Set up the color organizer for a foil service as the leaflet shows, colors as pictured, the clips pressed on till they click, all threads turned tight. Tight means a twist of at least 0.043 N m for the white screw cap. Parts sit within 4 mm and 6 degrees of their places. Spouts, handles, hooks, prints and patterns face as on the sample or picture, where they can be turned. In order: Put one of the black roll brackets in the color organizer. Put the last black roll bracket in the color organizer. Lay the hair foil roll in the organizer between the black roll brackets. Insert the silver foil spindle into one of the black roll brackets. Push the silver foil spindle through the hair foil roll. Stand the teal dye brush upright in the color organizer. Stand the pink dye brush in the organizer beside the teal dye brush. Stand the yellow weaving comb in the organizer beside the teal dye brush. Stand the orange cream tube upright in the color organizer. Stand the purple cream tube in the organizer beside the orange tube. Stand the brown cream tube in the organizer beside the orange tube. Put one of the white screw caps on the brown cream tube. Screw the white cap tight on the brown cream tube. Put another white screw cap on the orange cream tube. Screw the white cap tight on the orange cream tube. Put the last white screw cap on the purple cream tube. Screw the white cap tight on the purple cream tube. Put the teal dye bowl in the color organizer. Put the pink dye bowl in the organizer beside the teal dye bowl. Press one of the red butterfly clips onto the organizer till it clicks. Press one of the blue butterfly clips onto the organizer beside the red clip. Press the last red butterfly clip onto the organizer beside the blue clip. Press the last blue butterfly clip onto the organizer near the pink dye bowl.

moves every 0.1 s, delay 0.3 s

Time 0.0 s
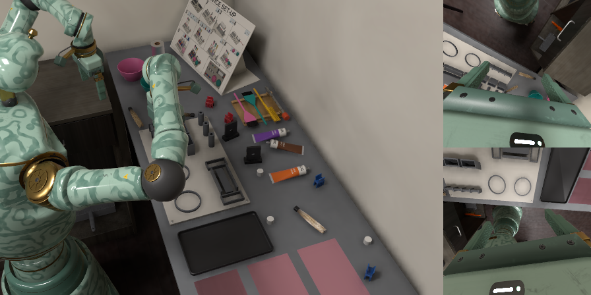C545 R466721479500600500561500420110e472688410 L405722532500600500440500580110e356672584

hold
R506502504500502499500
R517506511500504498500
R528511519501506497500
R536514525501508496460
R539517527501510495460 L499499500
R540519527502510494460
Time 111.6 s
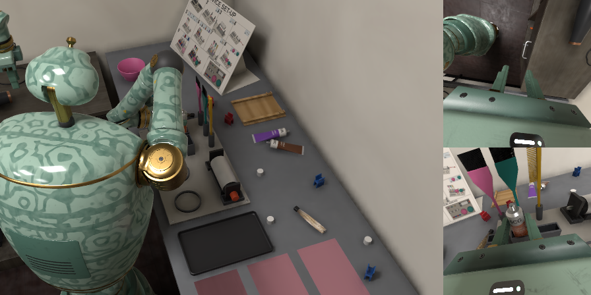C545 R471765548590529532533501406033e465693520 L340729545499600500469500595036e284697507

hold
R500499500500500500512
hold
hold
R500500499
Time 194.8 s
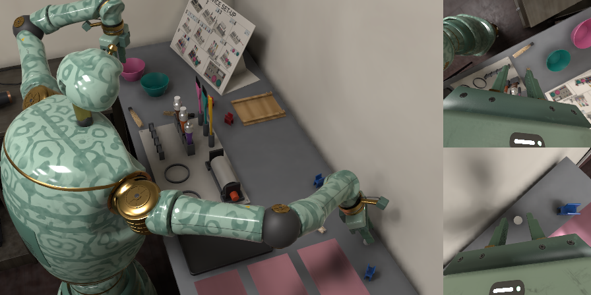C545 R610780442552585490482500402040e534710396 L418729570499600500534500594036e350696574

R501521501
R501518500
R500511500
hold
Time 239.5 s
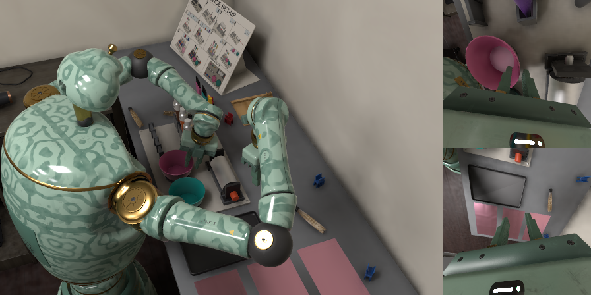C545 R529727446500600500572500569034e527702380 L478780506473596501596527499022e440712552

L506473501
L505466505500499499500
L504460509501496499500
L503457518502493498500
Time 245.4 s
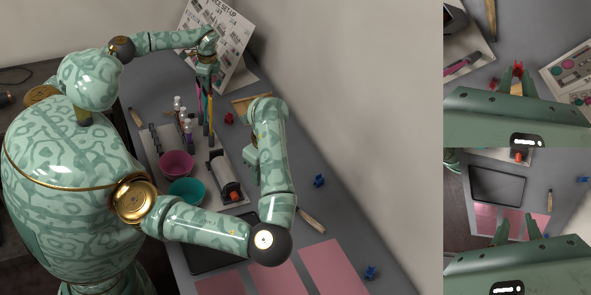C545 R528727446500600500572500569034e527702380 L489768594500600501533499595020e422709568

L464476470499519500500
L462480468499520501500
L463482468499520501500
L463487468500520501500
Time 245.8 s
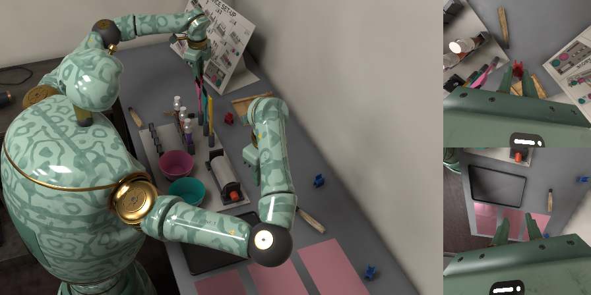C545 R529727446500600500572500569034e527702380 L480751587500600501548499588020e409698573

L463493468500519501500
L463501469499519501500
L465509469499520501500
L469525473499518500500
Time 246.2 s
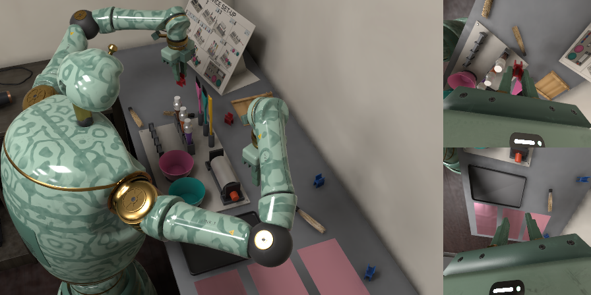C545 R529727446500600500572500569034e527702380 L465744574500600501571499571020e393693577

L473539477499515500500
L476547480499512501500
L479547482499511501500
L484542485499509500500
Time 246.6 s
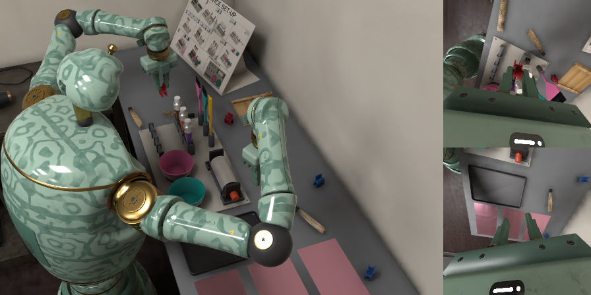C545 R528727446500600500572500569034e527702380 L451747561500600501587499550020e381695579

L489534490500506500500
L494520495
hold
hold
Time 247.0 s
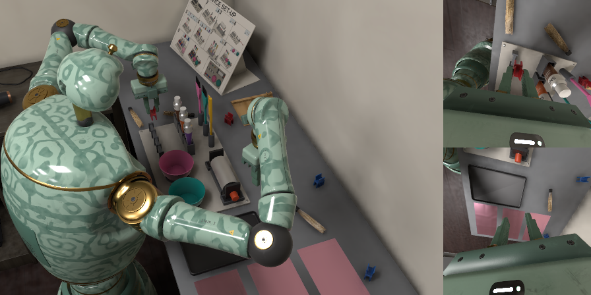C545 R528727446500600500572500569034e527702380 L442766554500600500594500535020e376705581

hold
L500500500
L500502500
L500505500
L500508500
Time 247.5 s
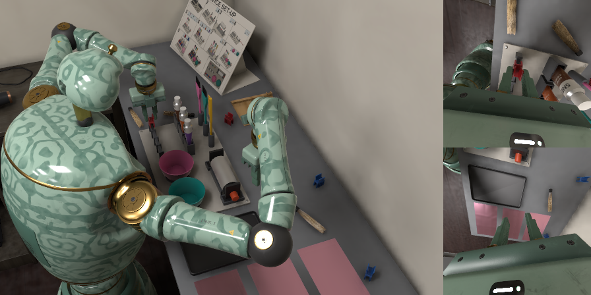C545 R528727446500600500572500569034e527702380 L441771553500600500594500533020e376707582

L500510500
L500512500
L499513499
L499513499
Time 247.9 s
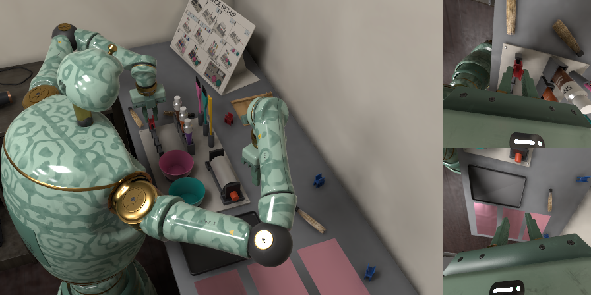C545 R528727446500600500572500569034e527702380 L441773553500600500594500533020e376708582

L500512500
L500511500
L500511500
hold
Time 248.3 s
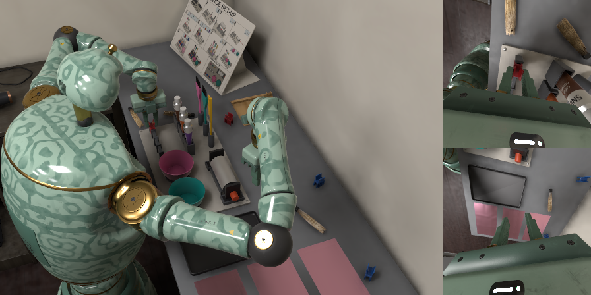C545 R528727446500600500572500569034e527702380 L441779553500600500594500533020e376711582

hold
hold
L500505500
L500499500
L500498500
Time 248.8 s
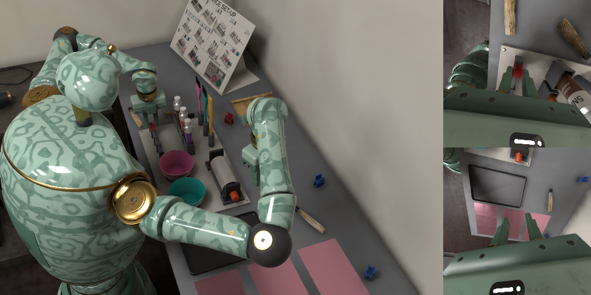C545 R528727446500600500572500569034e527702380 L441779553500600500594500533020e376711582

hold
hold
hold
L500498499499500500516
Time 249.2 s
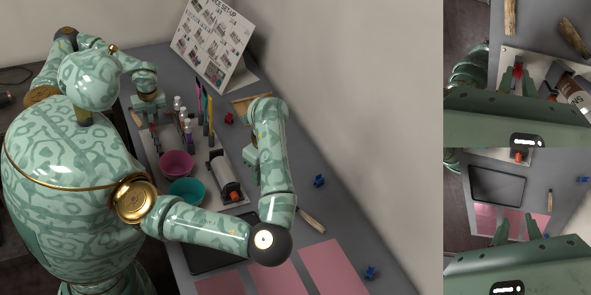C545 R528727446500600500572500569034e527702380 L441779553500600500594500533020e376711582

hold
hold
hold
hold
hold
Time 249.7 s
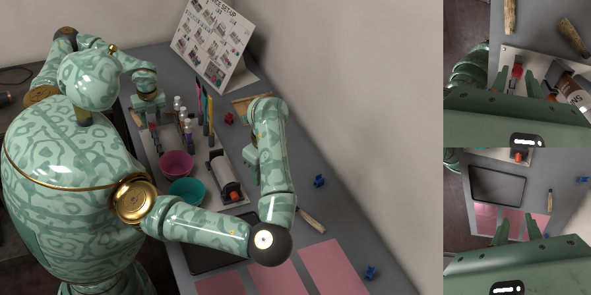C545 R528727446500600500572500569034e527702380 L441778553500600499594500533036e376711582

hold
R510503495500504500500 L499494500
R521506490500510500500 L499487500
R531509486500514500500 L500479500
R537511484500517500508 L499472501
R540513483500518500500 L494466504
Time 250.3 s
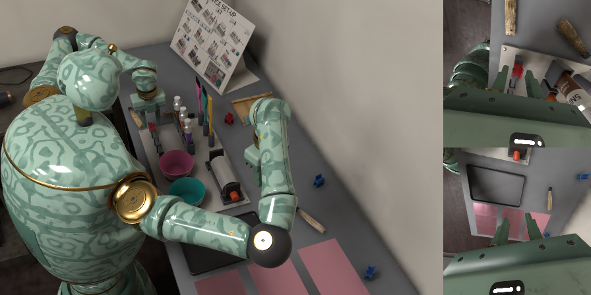C545 R531728445500600500575500566034e527702379 L441777553500600499594500533036e376711582

R540515482500519499500 L489463508
R540517482500519499500 L483458512
R540518483500518499500 L479456515
R541521482500518499500 L476454517
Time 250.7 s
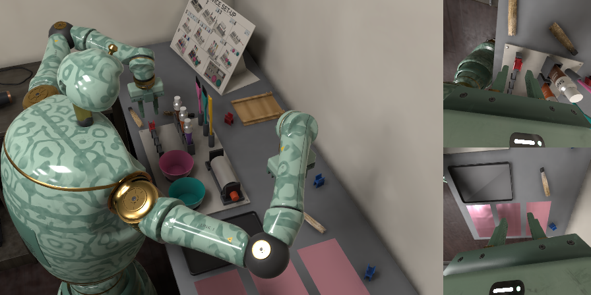C545 R546733439499600500589501546042e526705375 L439765554500600499594500533036e374706581

R541523482500519499500 L475455518
R541525482500519499500 L474457519
R541527483499519499500 L473458520e476486489
R540529484499518499500 L476465518e481490491
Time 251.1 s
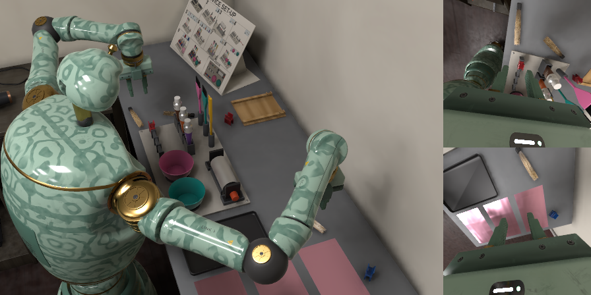C545 R563741432499600501598501522042e525709374 L431747560501600499594500533036e363700579

R540531484500518499500 L480472514e486493493
R539532484500517499500 L488485508
R539533483500517499500 L496494503
R537534484500517499500
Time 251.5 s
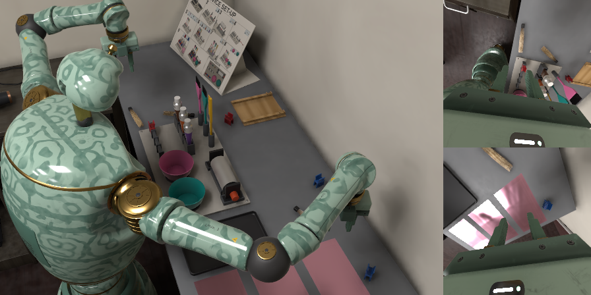C545 R580752425499600500600501495042e527712377 L421731568501600499594500533036e352696575

R536533486500517499500
R531529488500514499500 L499500500
R525523491500511499500
R514513495500506498500
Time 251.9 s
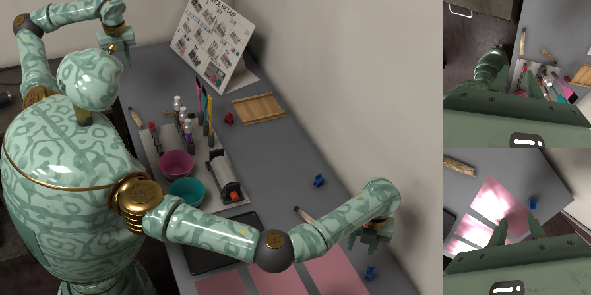C545 R596767418498600500596502471042e531715384 L419729569500600499594500533036e351695574

hold
R501500500
R500499500500500500500
hold
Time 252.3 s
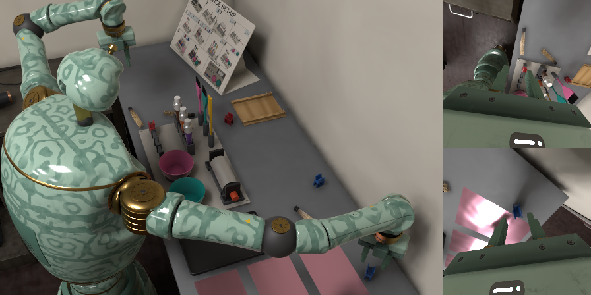C545 R604775415499600501591501458042e534719396 L419729569500600500594500533036e350695574

R500500500
hold
R500501500
R499509500500502500500
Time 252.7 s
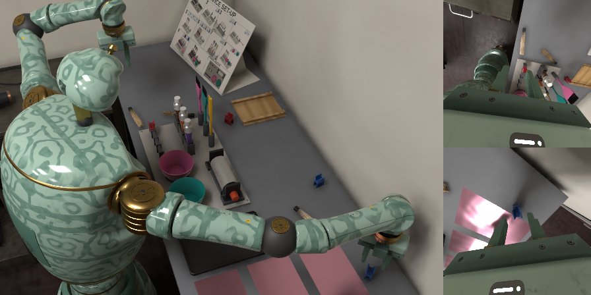C545 R604775415499600501591501458042e534719396 L419729569500600500594500533036e350695574

R499518499500503500500
R499522499
R500520499
R500512500
R500504500
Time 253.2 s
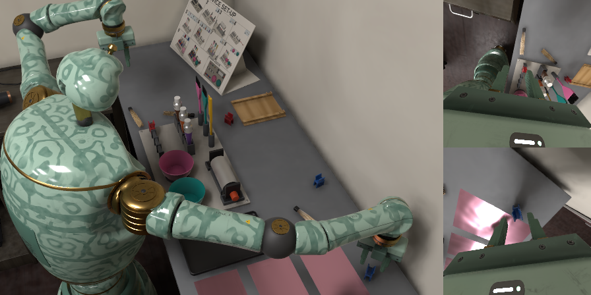C545 R604779415499600501590501456042e534721396 L419729569500600500594500533036e350695574

R499500500
hold
R500499500500500500460
R500499500500500500460
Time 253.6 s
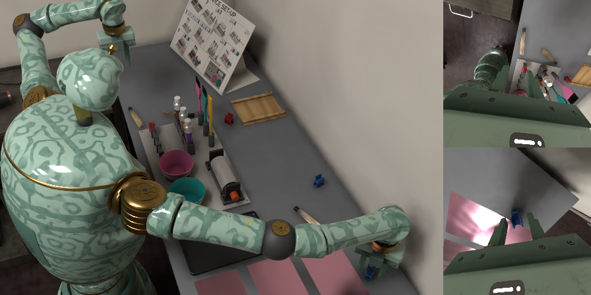C545 R604784415499600501590501456042e534724397 L419729569500600500594500533036e350695574

R500500500500500500466
hold
hold
hold
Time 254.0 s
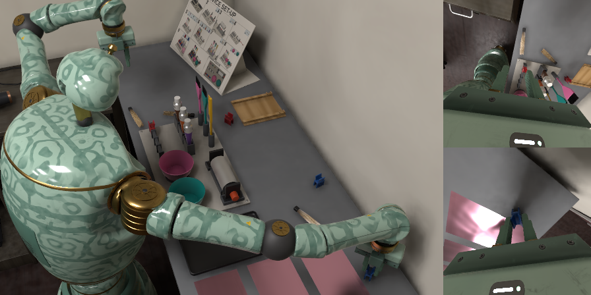C545 R604784415499600501590501456021e534723397 L419729569500600500594500533036e350695574

R500483499
R500467499
R499458500
R499462500
R499475500
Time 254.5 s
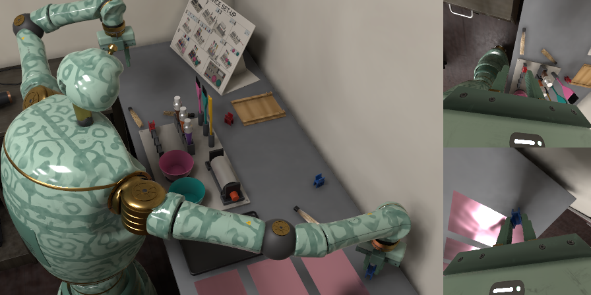C545 R604780415499600501590501456020e534723397 L419729569500600500594500533036e350695574

hold
hold
hold
B500501501
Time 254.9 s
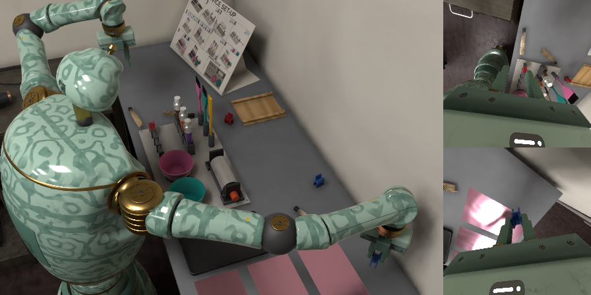C545 R604767415499600501590501456020e534716395 L419729569500600500594500533036e350695574

B502509506
B505523516
B507538527
B509550536
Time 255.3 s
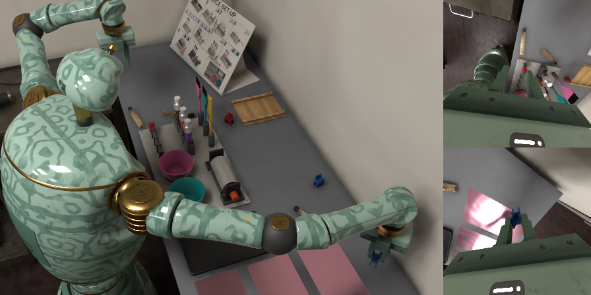C545 R604768416499600501590501456020e534716396 L419729569500600500594500533036e350695574

B510555539
B510553538
B509546533
B507534524
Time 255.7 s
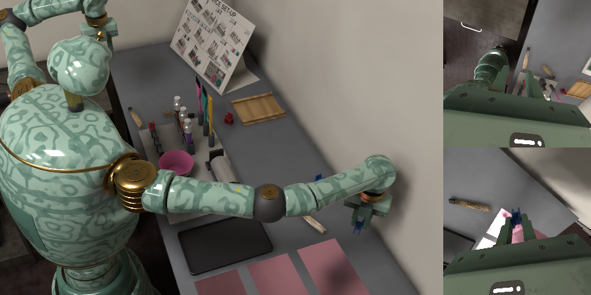C545 R597767447499600501593501464020e530716417 L399729585500600500591500541036e334695582

B503518513
R502501496501500500500
hold
R501501498
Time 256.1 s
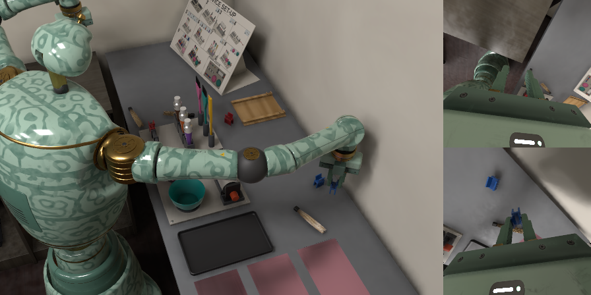C545 R586767479499600500596501472020e522716446 L378729600500600499587500549036e311695592

hold
hold
hold
hold
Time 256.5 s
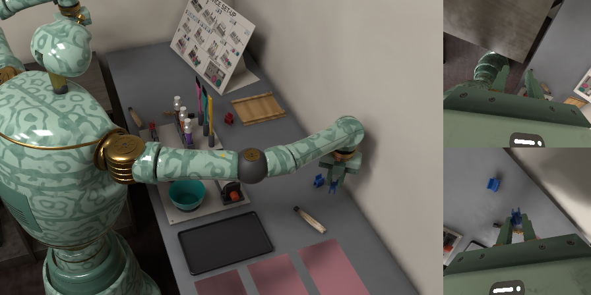C545 R587768478499600501596501472020e521716447 L378729599500600500587500549036e309695592

hold
hold
R488496506500491500500
R474493512500481500500
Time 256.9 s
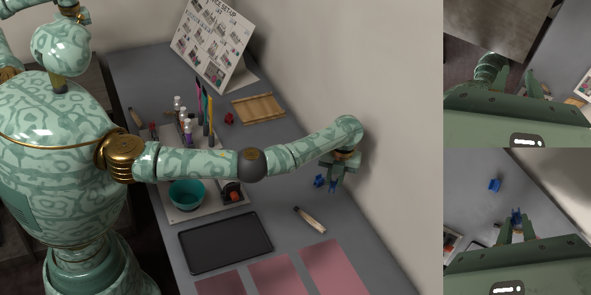C545 R586767479499600501596501472020e521716447 L378729599500600500587500549036e309695592

R462490517500471500500
R454488520500466501500
R450487522500463501500
R450488522500463501500
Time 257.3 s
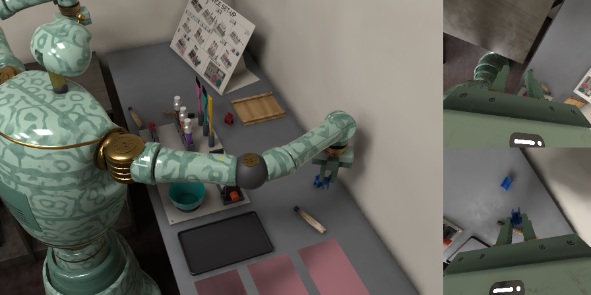C545 R580766482500600500599500489020e520716442 L378729599500600499587500549036e309695592

R450488523500462501500
R450488523500462501500
R450487523500462501500
R450487523500462501500
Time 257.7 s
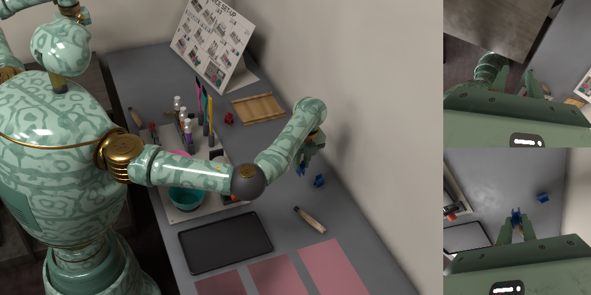C545 R560761491500600500592500540020e518714432 L378729599500600499587500549036e309695592

R450487523500463501500
R450487523500463501500
R450488523500463501500
R450488523500462501500
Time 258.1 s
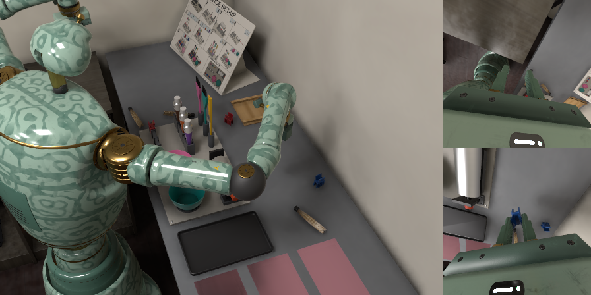C545 R543756499501600500563500577020e518713431 L378729599500600499587500549036e309695592

R450488523500462501500e503487522
R450487523500462501500e503487526
R450487523500462501500
R451488523500463501500
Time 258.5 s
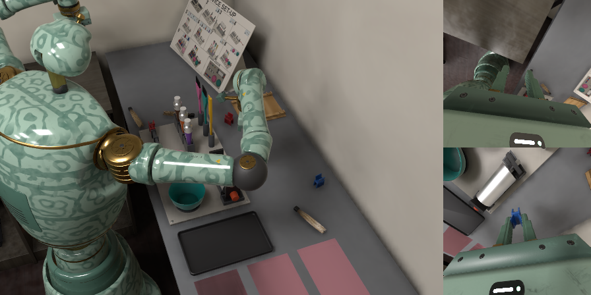C545 R520751509501600500509500600020e519710436 L378729599500600500587500549036e309695592

R451487524500462501500
R450487523500462501500
R450489522500463501500
R450492523500463501500
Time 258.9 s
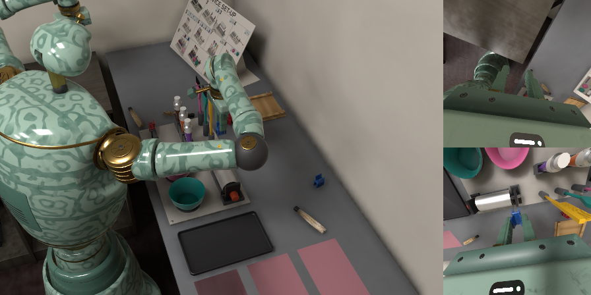C545 R500746519501600500457501590020e520705448 L378729599500600500587500549036e309695592

R451496523501463501500
R451500523501463501500
R453509522500465501500
R454519521500466500500
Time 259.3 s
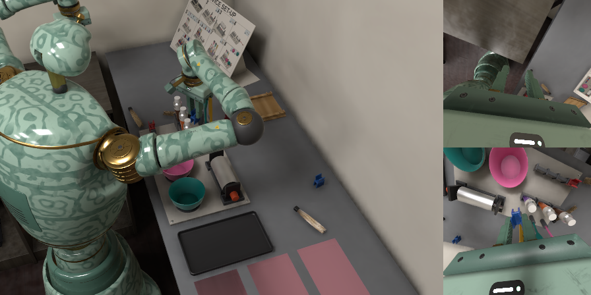C545 R479742528501600499417501555020e518700465 L378729599500600500587500549036e309695592

R457529520501468501500
R460535519501469501500
R463538518501472501500
R467539516500475500500
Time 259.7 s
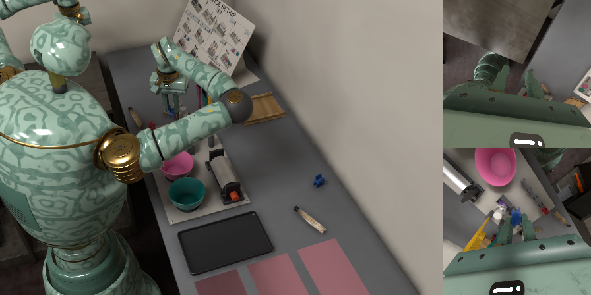C545 R460747537501600499400501508020e513699484 L378729599500600500587500549036e309695592

R477538510500483500500
R489534505501492501500
R497521501
hold
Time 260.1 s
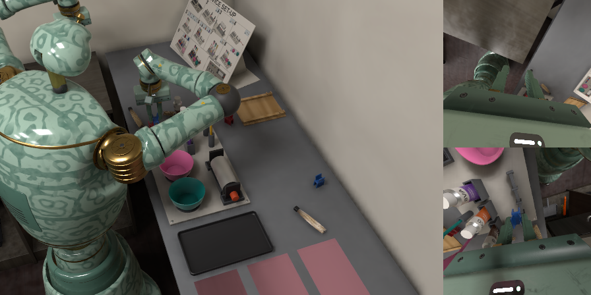C545 R447761543501600499404501473020e505706499 L378729599500600500587500549036e309695592

R500501500500500500500
hold
hold
R500500499
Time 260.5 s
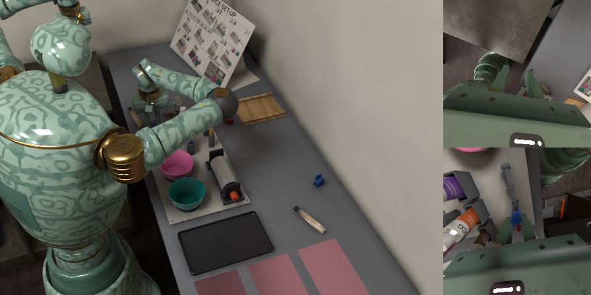C545 R444770544500600500406500467020e504712502 L378729599500600500587500549036e309695592

R500502499500500499500
R500505499
R500508499
R500510499
R500512499
